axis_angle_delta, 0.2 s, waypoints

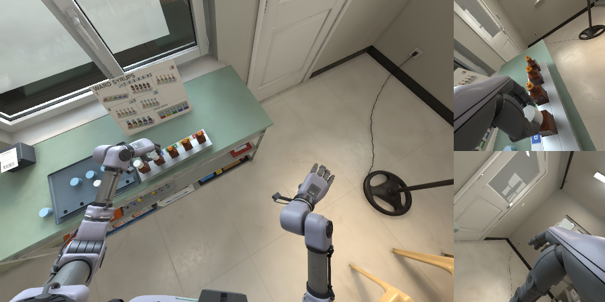R 390 -304 244, 37 -38 -85, 75 -42 52, 96, tips 15 -12 123, 26 105 124, 5 106 125, -16 106 122, -40 102 103. L 460 384 129, 0 0 -100, -80 60 0, 27, tips 16 -25 124, 22 -66 125, 5 -68 125, -11 -40 65, -27 -37 59. Base. Camera 216 6 916, 36 4 -93, 10 -99 0

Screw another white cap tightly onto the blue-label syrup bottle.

right position: 0.0 0.0 0.0; rotation: 0.56 0.82 -0.14 0.7; thumb: 0.0 0.0 0.0
left position: 0.0 0.0 0.1; rotation: 0.00 0.01 -1.00 31.3; gripper: 1.0; thumb: 0.1 -2.2 -0.7; index: -0.1 1.1 -0.3; middle: 0.0 0.8 -0.4; ring: 0.0 0.0 -0.5; little: 0.0 0.0 -0.3
base: 0.0 0.0 0.0
